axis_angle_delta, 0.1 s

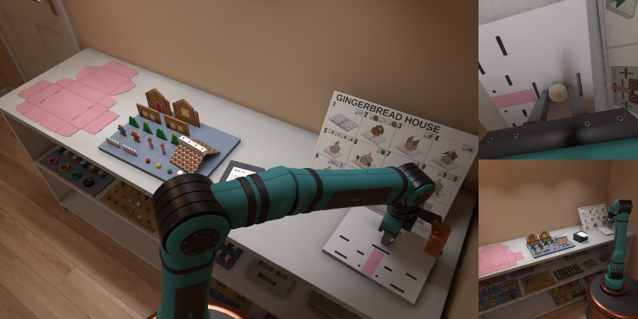R 426 -498 35, 0 -1 -100, 91 -41 1, 34. Camera -227 -277 959, 66 21 -72, 25 -97 -5

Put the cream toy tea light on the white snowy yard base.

position: 0.0 0.0 -0.1; gripper: 0.0
